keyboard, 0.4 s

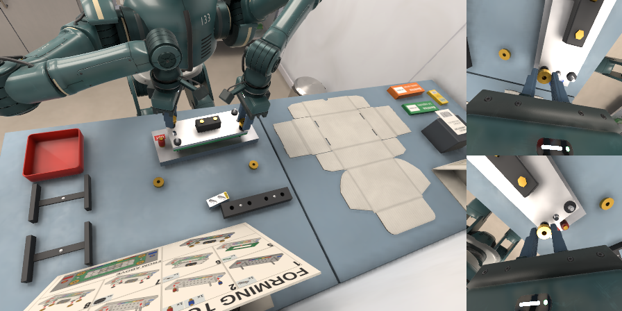R -94 497 430, 0 100 2, -10 2 -99, 26. L 111 497 447, 0 100 1, -38 -1 93, 26. Base. Camera 1440, 13 83 54, 99 -16 0

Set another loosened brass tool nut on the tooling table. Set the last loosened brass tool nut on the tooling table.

R> a1 r8 w1 e6 x11 L> d1 r9 e4 x12
